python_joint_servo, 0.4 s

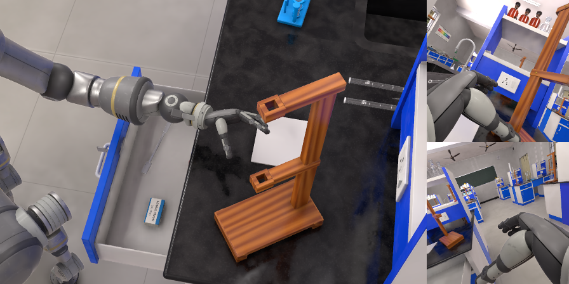R joints 11 18 7 140 -121 73 -134, 462 -103 409, 9 88 -47, 99 -3 14, 81, tips 13 -10 103, 18 89 104, 3 90 105, -11 90 102, -24 88 86. L joints 10 26 28 85 106 -6 -17, 588 553 312, 97 -20 -14, -24 -88 -40, 81, tips 13 10 103, 18 -89 104, 3 -90 105, -11 -90 102, -24 -88 86. Torso joints 259. Camera 1129 -77 1693, -37 36 -86, 69 72 0
right.servo_j([0.194, 0.308, 0.122, 2.437, -2.111, 1.274, -2.347])
right.gripper.move(0.081)
right.move_thumb(0.013, -0.010, 0.103)
right.move_index(0.018, 0.089, 0.104)
right.move_middle(0.003, 0.090, 0.105)
right.move_ring(-0.011, 0.090, 0.102)
right.move_little(-0.024, 0.088, 0.086)
left.servo_j([0.167, 0.457, 0.493, 1.488, 1.851, -0.101, -0.290])
left.gripper.move(0.081)
left.move_thumb(0.013, 0.010, 0.103)
left.move_index(0.018, -0.089, 0.104)
left.move_middle(0.003, -0.090, 0.105)
left.move_ring(-0.011, -0.090, 0.102)
left.move_little(-0.024, -0.088, 0.086)
torso.move(0.259)

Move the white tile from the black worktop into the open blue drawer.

right.servo_j([0.193, 0.307, 0.121, 2.436, -2.112, 1.273, -2.348])
left.servo_j([0.092, 0.852, 0.045, 1.518, 2.325, 0.478, -0.292])
